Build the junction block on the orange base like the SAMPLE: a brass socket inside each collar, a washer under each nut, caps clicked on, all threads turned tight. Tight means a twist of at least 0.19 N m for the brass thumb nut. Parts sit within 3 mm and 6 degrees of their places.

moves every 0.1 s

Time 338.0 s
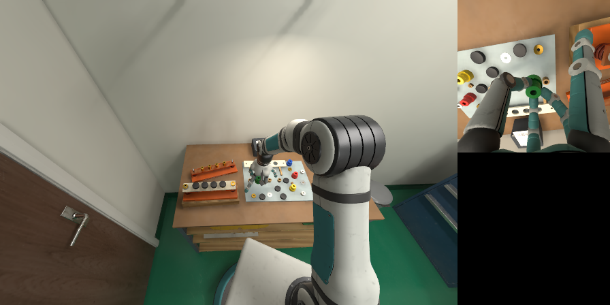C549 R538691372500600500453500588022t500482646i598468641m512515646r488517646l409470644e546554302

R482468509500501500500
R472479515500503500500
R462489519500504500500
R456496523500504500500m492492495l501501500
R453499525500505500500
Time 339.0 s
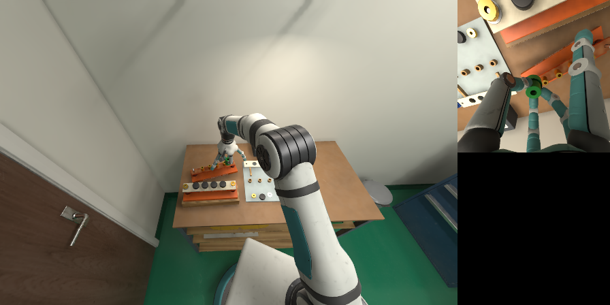C549 R495682396501600500468501595022t500482646i598468641m511516646r488517646l411471645e527570312

R462516519501503501500
R472523514501502501500
R483522509501502501500
R491515504
R497507500
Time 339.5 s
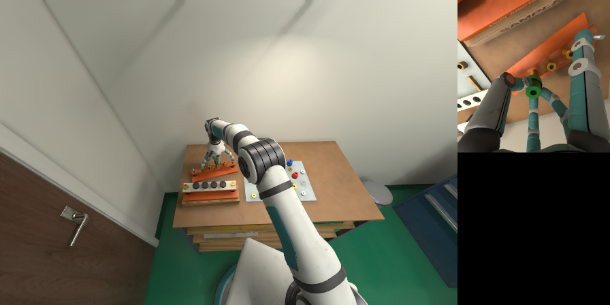C549 R481692403500600500472500596022t500482646i598468641m511516646r488517646l411471645e520587318

R500503498
hold
hold
hold
R501502499
R500505499
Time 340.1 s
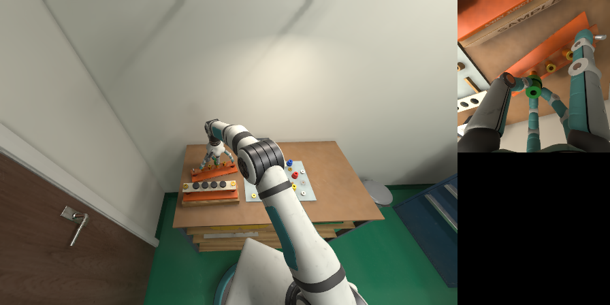C549 R481694403500600500472500596022t500482646i598468641m511516646r488517646l411471645e519588319

R500506498
R500505498
R501506498
R501507499t500511495m492491494r508492495
R501508499
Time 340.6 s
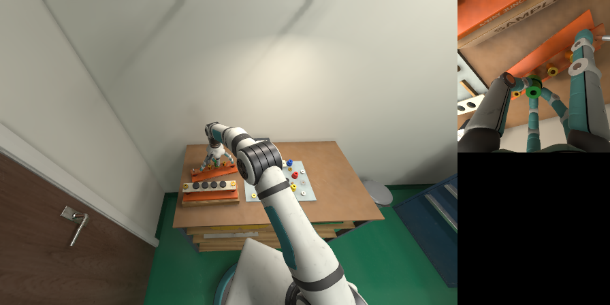C549 R480698403500600500472500596022t500482646i598468641m511516646r488517646l411471645e519590319

R501509499
R501508498
R501506498
hold
R500500499
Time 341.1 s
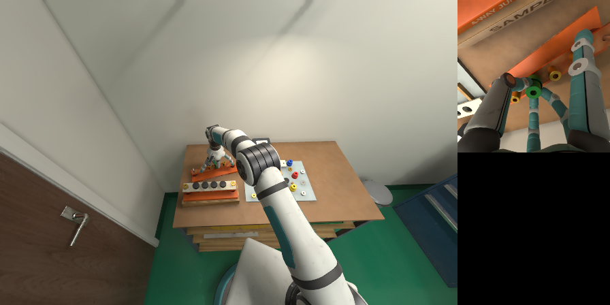C549 R481702403500600500472500596022t500482646i598468641m511516646r488517646l411471645e519592320

hold
hold
R501499498t500508496i501500499m494493496r506493496
Rt500503499m498498499r502498499
Rt500499500i501500500m500501500r500501500
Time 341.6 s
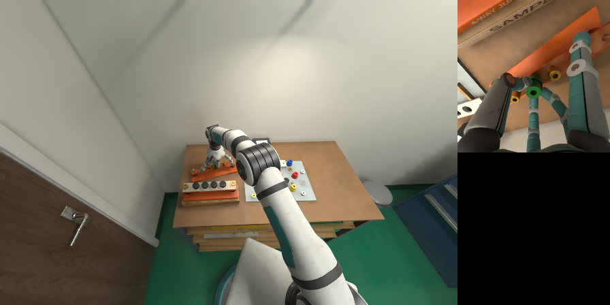C549 R480702403500600500472500596024t500481647i596469643m512516647r488517646l411471645e519592320

hold
Rt500499500m500501500r500501500
R501498499m500501500r499501500
R501497499t500497500i501499499m502503500r498502500l498499499
R500494499t500491500i506498496m505506500r496505500l491497495
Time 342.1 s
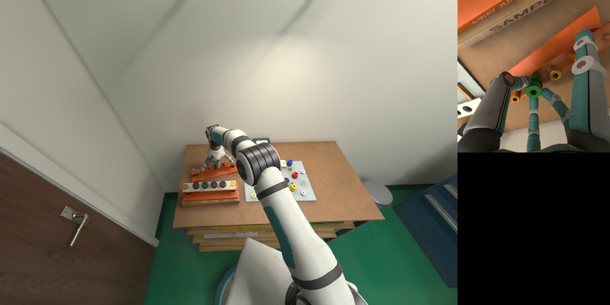C549 R481702403500600500472500596028t500479647i598468641m513518647r486519647l411471645e519592320

R500490498t500489500i510497493m506508500r494508500l487496493
R501486498t500491500i509497493m505507500l487496492
R506485499r497504500l486495490
R512486500i504499497r499501500l489496491
R522492501i504499497
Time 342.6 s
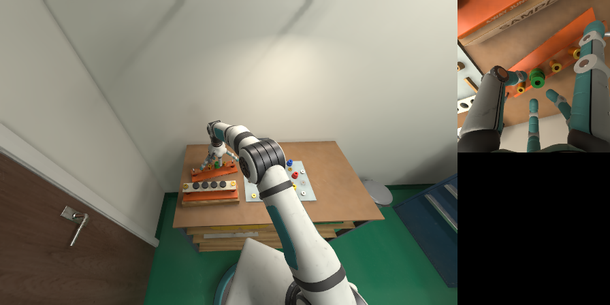C549 R484696403500600500472499596049t500468647i608465634m519526647r481527646l391464632e521588319

R531497502500501500500i504499497l496499496
R542498503i504498496
R549499503500501500500
R552498504i503499497l499500500
R553499504500502499500l500500501
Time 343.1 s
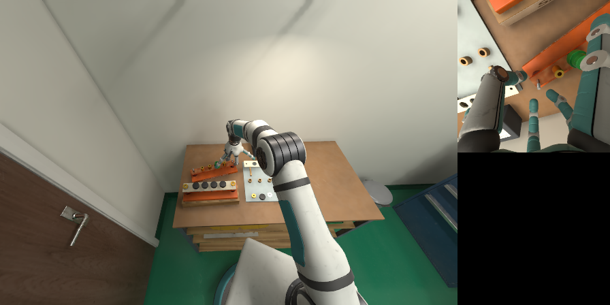C549 R506696406499600500473500596049t500468647i612463630m519526647r481526646l387464629e531582320

R553498505500502499500l500499500
R553499504500502500500
R553499504500502500500
R553499504500503500500l497500497
R553498504500503500500
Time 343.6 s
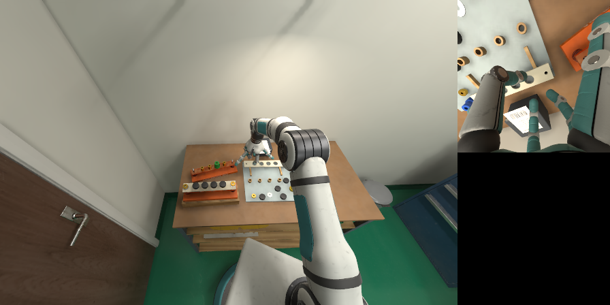C549 R535696409499600500478500598049t500468647i613463629m519526647r481526646l390464632e545580322

R553498504500503499500l496499496
R553499505500502499500
R553499505500502500500
R553499504500502500500
R553499504500502499500
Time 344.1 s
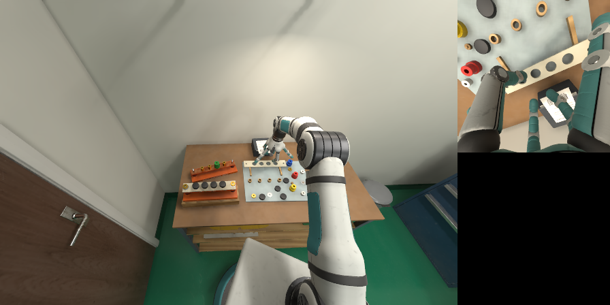C549 R566696412500600500482500598049t500468647i613463629m519526647r481526646l389464631e558582323

R553500504501502499500
R552502504501502500500
R549508504
R544515503500501500500
R535521502
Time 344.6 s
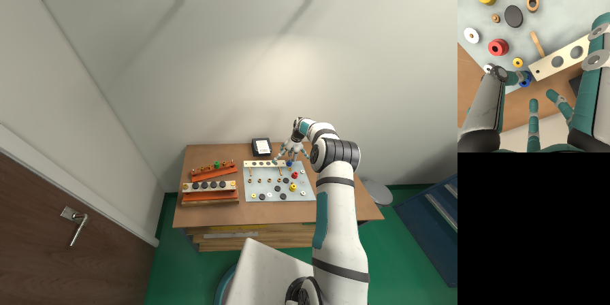C549 R593701415499600500485500599049t500468647i613463629m519526647r481526646l389464631e571591325

R525523502
R514518500
R506511499
R502504499
hold
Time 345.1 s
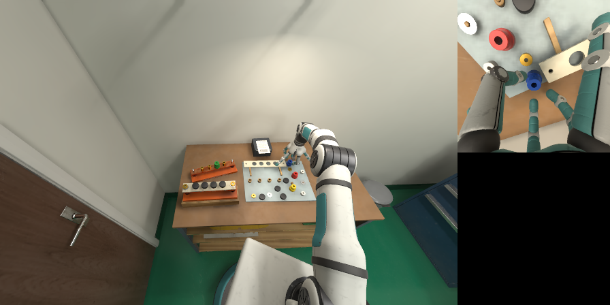C549 R598708416500600500485500599049t500468647i613463629m519526647r481526646l389464631e575600327

hold
R500504498t500502500m499498500r501499500l498499498
R500510498t500505500m497495500r503496500
R500511498t500508500m495493500r505493500
R500507498t500510500m494491500r506491500
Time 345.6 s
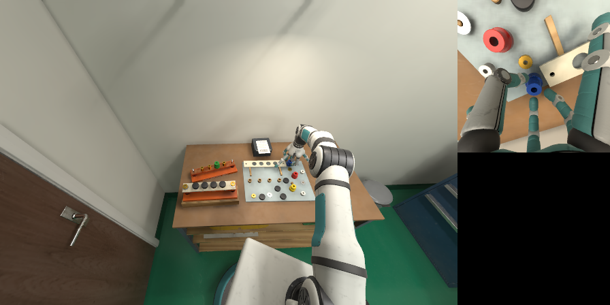C549 R598712415500600500485500599037t500474647i613463629m516522647r484522647l389464631e575602327

R500503498t500508500m497495500r507491500
Rt500505500m496495500r503496500
R500499499m498498500r502498500
Rt500504498i499500501m497496498r502497498l499500499
Rt500507496i494502505m496494496r504495496l502501502
Rt500509495m495493495r505493495l505502504
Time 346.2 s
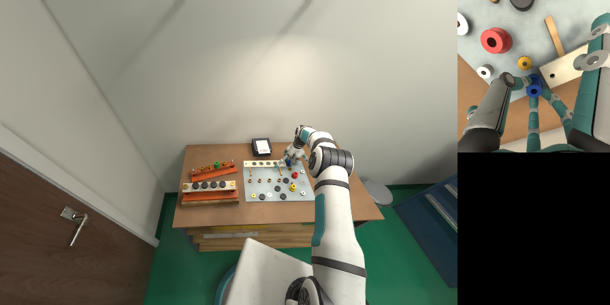C549 R598713415500600500485500599023t500480646i611464630m512516647r488516646l390464632e575603328

Ri494502505l507502506
R501497499t500510495i494502505m495493496l506502505
R500492499i494502505l506502505
R497484498i494502504r505493497
R489473497i494502504
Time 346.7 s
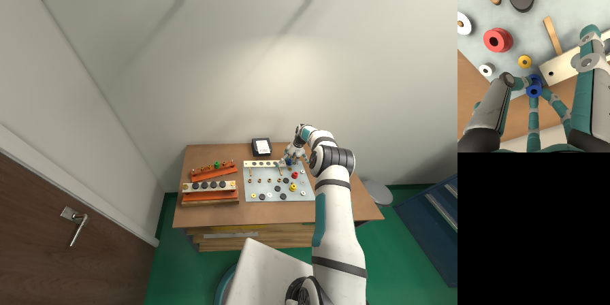C549 R597711415500600500485500599022t500481646i603467637m511516646r489516646l398467638e574600327

R479463496t500510495i494502504m495492496r505493496
R467460496i493502504r505492496
R457463495500499500500t500511494i493502504r505492495
R450473494499498500500
R446484494499498500500i496501502
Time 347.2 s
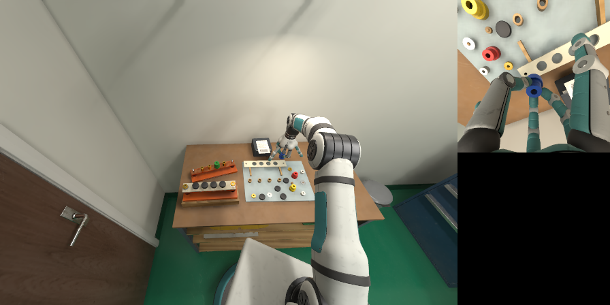C549 R581693414500600501484499599022t500481646i593470643m511516646r489515646l400467640e564583323

R445493494500498500500i497501501m494491495
R445497494500498500500t500512494r506492495
R445499494500497501500i498501501
R445499494500497501500r506491495
R446499494500497500500
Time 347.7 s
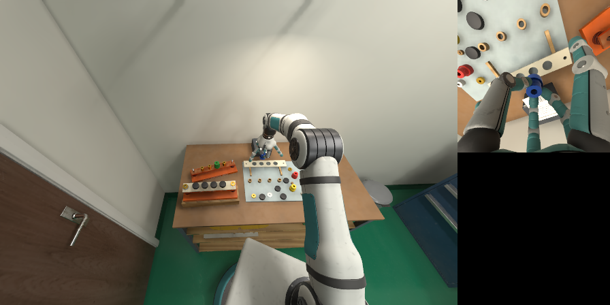C549 R547690411500600500479500598022t500481646i589471645m511516646r489516646l400467640e550578321

R446499494500497500500
R445499494500497501500
R445499494500497501500
R445499494
R446499494500498500500
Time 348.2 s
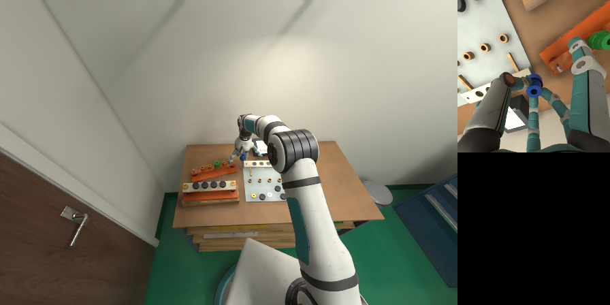C549 R517691409500600500474500597022t500481646i589471645m511516646r489516646l400467640e536580320

R448498494
R452499494500499501500
R462500495
R474502497
R486505497500499500500
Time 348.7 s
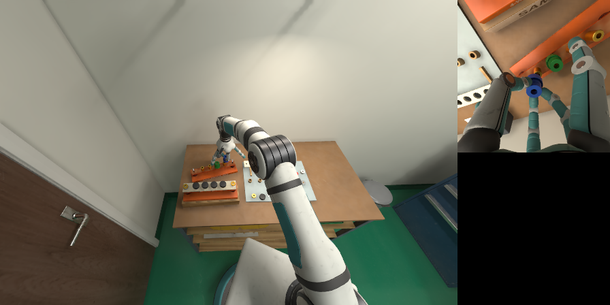C549 R494691407500600500473500596022t500481646i589471645m511516646r489516646l400467640e526585320

R494507498
R498504499
R500501499
R501499498
hold
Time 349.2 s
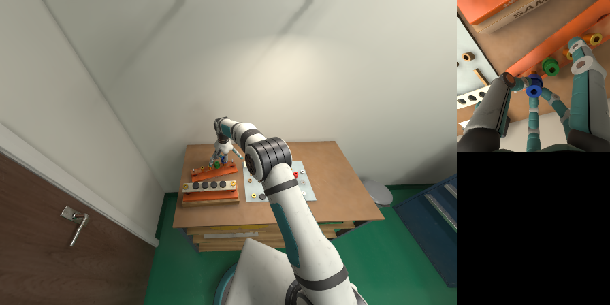C549 R492694406500600500472501596022t500481646i589471645m511516646r489516646l400467640e524587320

hold
hold
R501502499
R501505499
R501505499
R501505499
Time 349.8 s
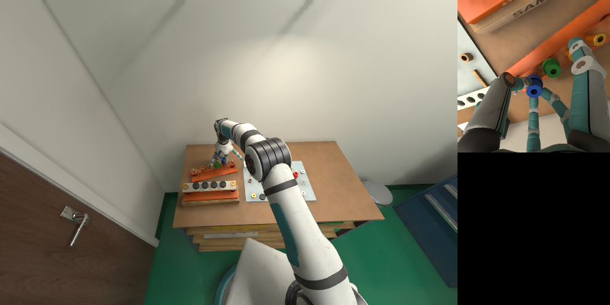C549 R492696407500600500472501596022t500481646i589471645m511516646r489516646l400467640e524588321

R501506499
R501507498
R500509498
R500510498
R501508499
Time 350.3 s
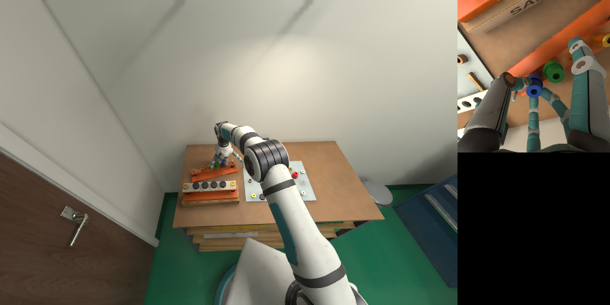C549 R492700407500600499472501596022t500481646i589471645m511516646r489516646l400467640e524591322

R501505499
hold
R500500498
hold
hold
R501499499t500509495m496492496r504494497
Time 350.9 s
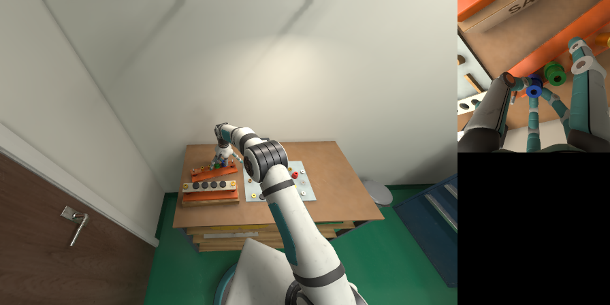C549 R492702407500600500472500596022t500481646i589471645m511516646r489515646l400467640e524592322

Rt500503499m499497499r501498499
Rt500499500m500501500r500501500
Rm500501500
Rm500501500r500501500
R501498498t500499500m501501500r499501500
R500496498t500497500m502502500r498502500
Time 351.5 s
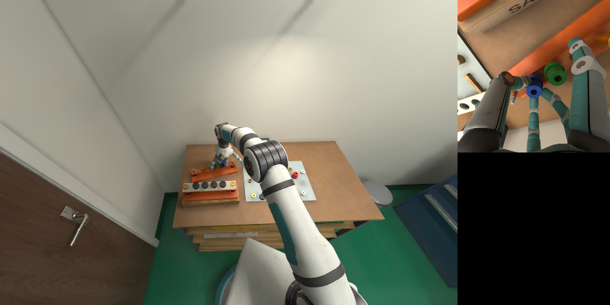C549 R492702407500600500472501596026t500479646i589471645m512518647r488517646l400467640e524591322

R500494499t500492500i508497496m504506500r496505500l496499497
R501490499t500490500i515495492m506508500r494508500l494498495
R502486498t500492500i515495491l491497493
R506485497i511497492
R512487497t500498500i505498496l493498494
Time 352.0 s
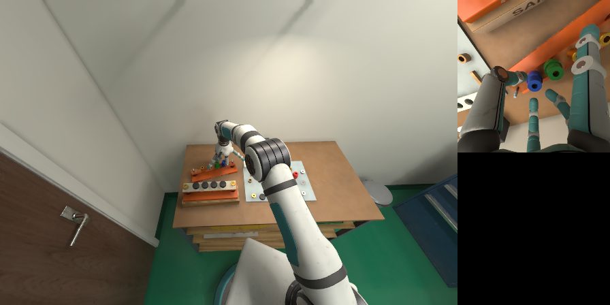C549 R493697406500600500472500596046t500469646i603466637m518525647r482525646l392465633e525588321

R523492496i505498496m501501500r499501500
R533496494l497499497
R544498493i504499497
R550499492i504499496
R553499491
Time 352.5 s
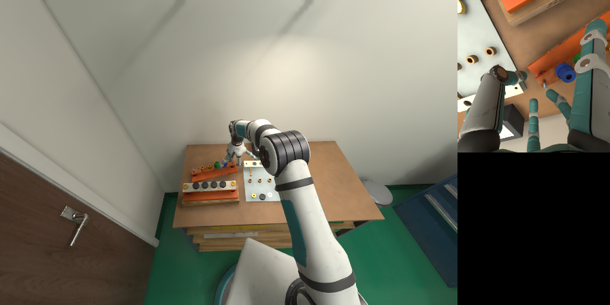C549 R512695404500600500472500596048t500468646i608465634m519526647r481526646l388463630e534579319

R554499491i504499496
R554498491i504499497
R554499492
R554499492
R554499491i503499497
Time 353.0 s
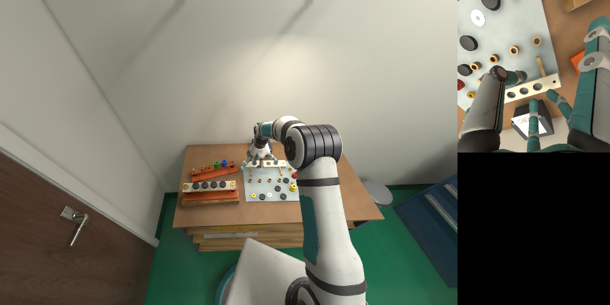C549 R539696400500600500472500596048t500468646i610464632m519526647r481526646l387463629e548572318

R554498491
R554499491
R553499491
R553499492
R554499492
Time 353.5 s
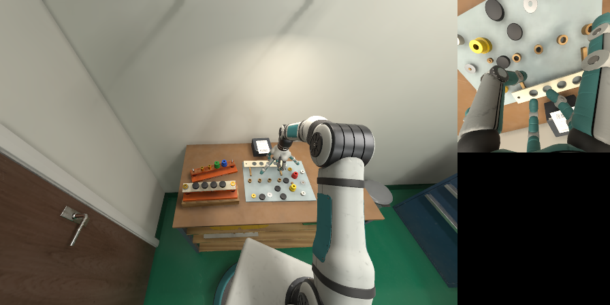C549 R571696396500600500472500596048t500468646i613463629m519526647r481526646l387463629e562570316

R554501491
R551508492
R546515493
R536521494
R526524495501500500500
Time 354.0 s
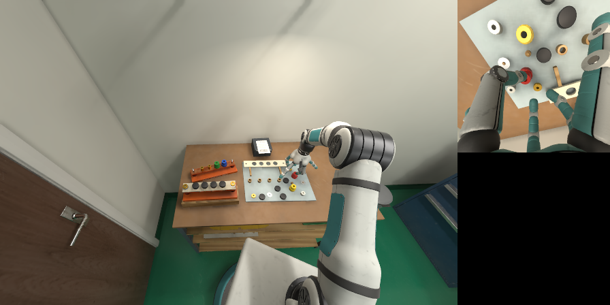C549 R596702392500600499472501596048t500468646i613463629m519526647r481526646l387463629e574575316

R515519496
R506511498
R501504499
hold
hold
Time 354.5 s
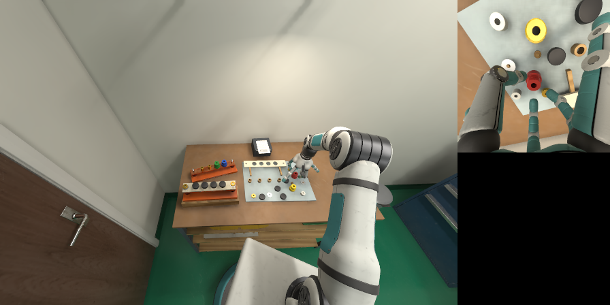C549 R600708392500600500472500596048t500468646i613463629m519526647r481526646l387463629e577579318

hold
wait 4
R500505499t500503500m498497500r502498500
R500511499t500506500m496494500r504495500
R500512499t500509500m494492500r506492500
R501508499t500511500m493491500r507491500
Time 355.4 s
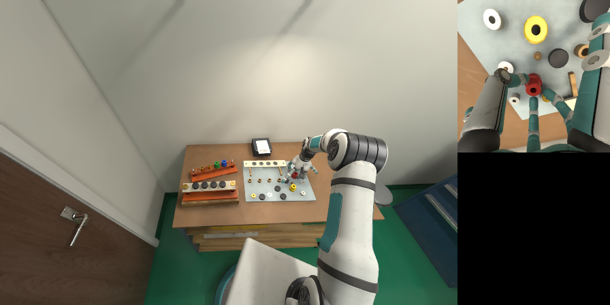C549 R600712392500600500472500596037t500473646i613463629m516522647r484522647l387463629e577581319

Rt500501499m499498499r501499499
R501500499t500506498i497501502m496495498r503495498l502501502
Rt500502500i500499500m498498500r501498500l499500500
Ri501500499m498497501r502497501
Rt500500499i501500499m499499500r500500499
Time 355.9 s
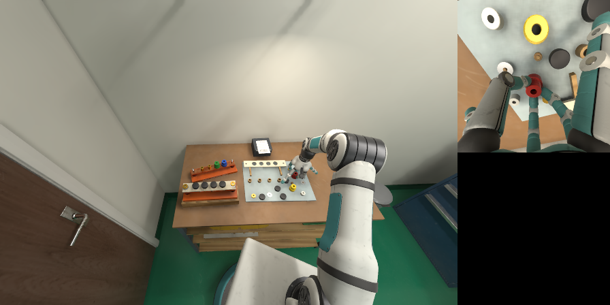C549 R600713392500600500472500596025t500479647i613463629m512516647r488517647l387464629e577582320

Rt500505497i497501503m497495497r503496497l503501502
Rt500510494i496501504m494492494r505493495l505502505
R500498499t500511494i494502505r506493495l507502506
R499492499t500511495i493502505m494492495r506493496l506502505
R497484499i494502505l506502504
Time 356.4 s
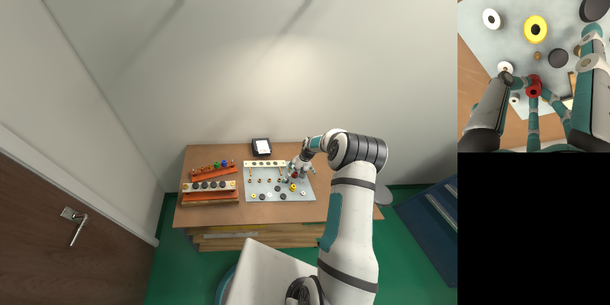C549 R600712392500600500472500596022t500480645i605466636m511515646r488516645l395466636e577581319

R489473499i494502504l505501503
R479464499i494502504l504501503
R467460501i496501502m495491495l506502504
R457463501i496501502
R450473502i496501502l502501501
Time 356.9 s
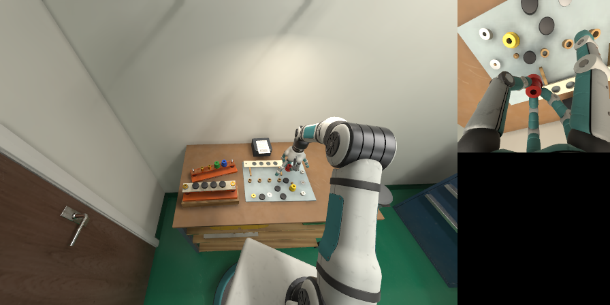C549 R586694393500600501472500596022t500481645i597468641m511515646r488516645l403469642e568569314

R447484503i495502503l501500501
R445493502i495502503l502500501
R445498502l501500501
R445499502l499500499
R445499502
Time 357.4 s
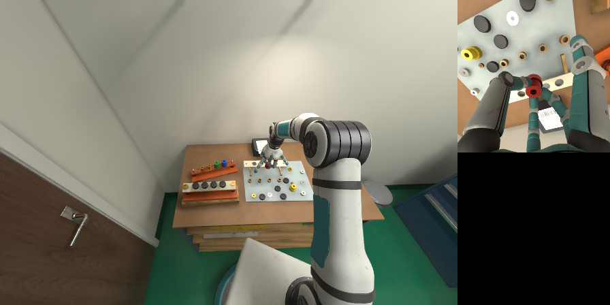C549 R553691395500600500472500596022t500481645i591470645m511515646r488516645l404469643e554566313

R445498502l497499498
R446499503
R446499503
R445499502
R445499502
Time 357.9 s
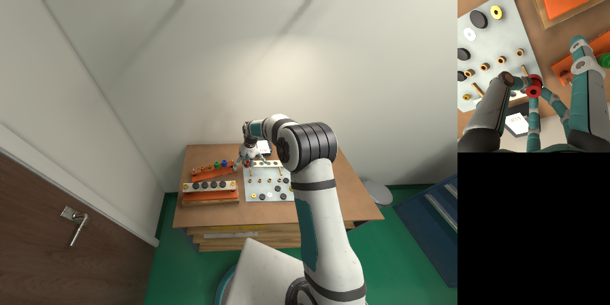C549 R522690397500600500472500596022t500481645i591470645m511515646r488516645l401468640e540569314

R445499502
R446499502
R446498502
R445498502
R445499502
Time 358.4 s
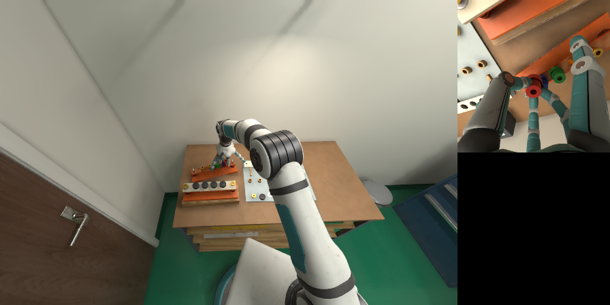C549 R491690399500600500472500596022t500481645i591470645m511515646r488516645l400468640e526576315

R448499502
R453499502
R462500501
R473503500
R485505500
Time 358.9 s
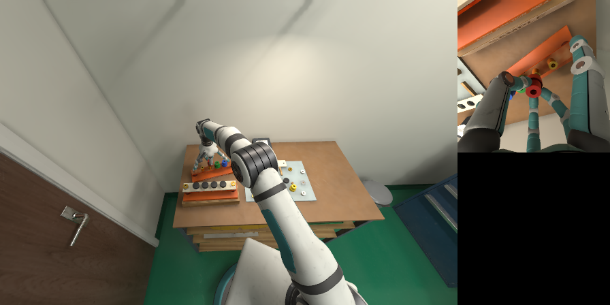C549 R471692400500600500472500596022t500481645i591470645m511515646r488516645l400468640e515588317

R494506499
R499505499
hold
hold
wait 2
R502502498
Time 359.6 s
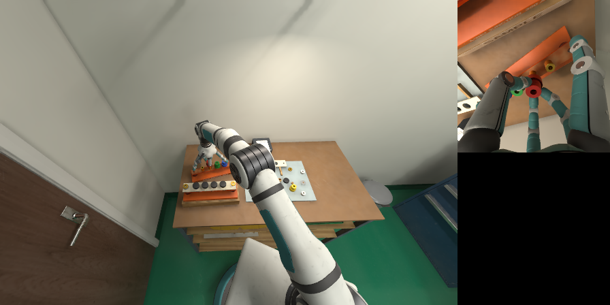C549 R469694400500600500472500596022t500481645i591470645m511515646r488516645l400468640e514590317

R502505498
R501505498
R500505499
R500506498
R501507498
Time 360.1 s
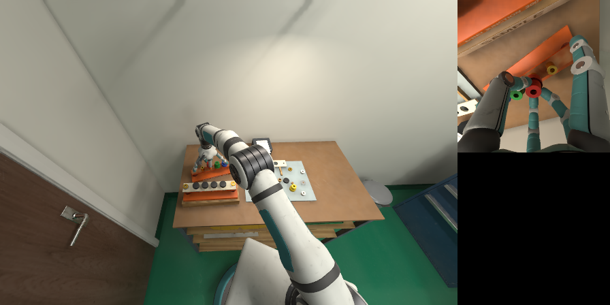C549 R470697400500600500472500596022t500481645i591470645m511515646r488516645l400468640e514592318

R501508499
R501509499
R501508499
R501506498
hold
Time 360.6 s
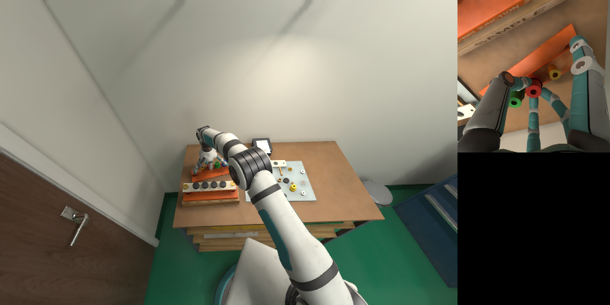C549 R470702400500600500472500596022t500481645i591470645m511515646r488516645l400468640e514595319

hold
Rt500508496m496493496r504495497
R500498499t500503499m499498499r501498499
Rt500499500m500501500r500501500
hold
Rt500499500m500501500r500501500
R501498498m501500500r499501500
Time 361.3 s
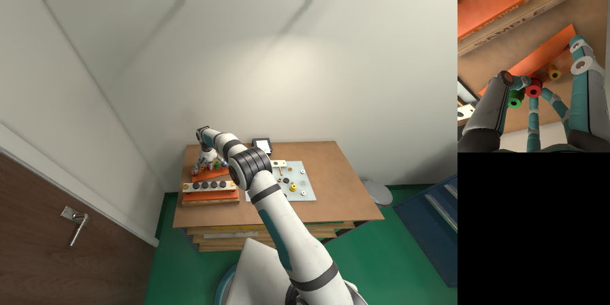C549 R470702400500600500472500596026t500479646i591470645m512517646r488517646l400468640e514595319

R501497498t500497500m502502500r498502500
R501494499t500493500i507498496m505507500r496505500l496499497
R501489499t500490500i513496492m506509500r494508500l494498496
R501483498i513496492l490497492
R506473497t500496501i512496491r497504501
